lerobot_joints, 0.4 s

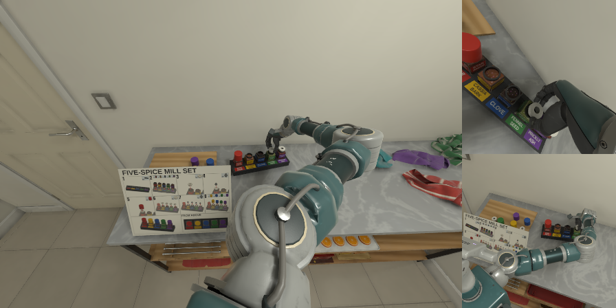R joints 100 125 -120 65 104 -40 -19, 77 -767 112, -10 12 -99, 68 -72 -15, 29, tips 16 24 124, 24 69 125, 7 68 125, -10 43 56, -22 42 51. Torso joints 844. Base. Head -70 45. Camera 76 -84 709, 24 -66 -71, -94 -34 0
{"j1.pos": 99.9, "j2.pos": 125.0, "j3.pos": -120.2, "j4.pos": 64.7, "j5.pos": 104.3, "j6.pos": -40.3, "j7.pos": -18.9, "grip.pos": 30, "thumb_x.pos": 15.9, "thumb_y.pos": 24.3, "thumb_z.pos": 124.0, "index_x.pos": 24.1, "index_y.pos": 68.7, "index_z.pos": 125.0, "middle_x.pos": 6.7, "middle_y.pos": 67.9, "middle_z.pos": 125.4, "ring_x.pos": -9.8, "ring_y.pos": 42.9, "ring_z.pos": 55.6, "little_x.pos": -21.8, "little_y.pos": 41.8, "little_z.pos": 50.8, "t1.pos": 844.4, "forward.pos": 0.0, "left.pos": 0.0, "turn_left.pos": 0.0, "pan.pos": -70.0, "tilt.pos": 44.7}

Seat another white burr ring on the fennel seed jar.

{"j1.pos": 101.4, "j2.pos": 127.5, "j3.pos": -120.7, "j4.pos": 66.9, "j5.pos": 103.6, "j6.pos": -36.3, "j7.pos": -19.9, "grip.pos": 15, "thumb_x.pos": 16.3, "thumb_y.pos": 35.1, "thumb_z.pos": 121.5, "index_x.pos": 23.4, "index_y.pos": 64.8, "index_z.pos": 124.3, "middle_x.pos": 6.5, "middle_y.pos": 62.7, "middle_z.pos": 123.8, "ring_x.pos": -9.9, "ring_y.pos": 43.2, "ring_z.pos": 55.2, "little_x.pos": -21.1, "little_y.pos": 41.0, "little_z.pos": 51.7, "t1.pos": 844.3, "forward.pos": 0.1, "left.pos": 0.1, "turn_left.pos": 0.0, "pan.pos": -69.9, "tilt.pos": 44.7}
